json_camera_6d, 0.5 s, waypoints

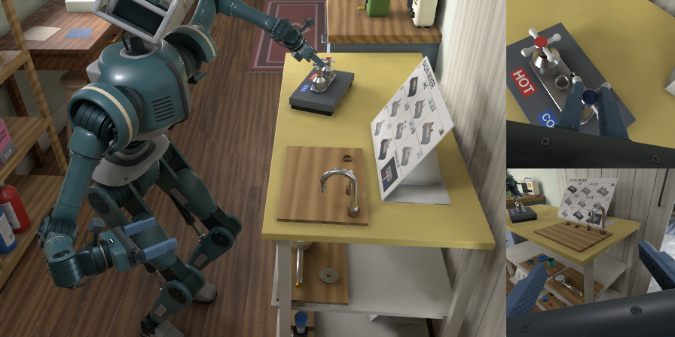R -207 144 1105, 84 -30 45, 53 29 -80, 110. L 243 -386 1800, 70 41 59, 32 56 -76, 19. Base. Camera 952, -5 -80 -60
{"right": {"position": [-0.207, 0.144, 1.105], "rotation": [-0.108, -0.910, -0.400, 0.526, 0.289, -0.800], "gripper": 0.110}, "left": {"position": [0.243, -0.386, 1.800], "rotation": [0.640, -0.722, -0.263, 0.318, 0.561, -0.765], "gripper": 0.019}, "base": [0.000, 0.000, 0.000]}

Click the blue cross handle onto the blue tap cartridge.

{"right": {"position": [-0.207, 0.144, 1.105], "rotation": [-0.108, -0.910, -0.400, 0.526, 0.289, -0.800], "gripper": 0.110}, "left": {"position": [0.244, -0.390, 1.806], "rotation": [0.635, -0.729, -0.255, 0.334, 0.557, -0.760], "gripper": 0.000}, "base": [0.000, 0.000, 0.000]}
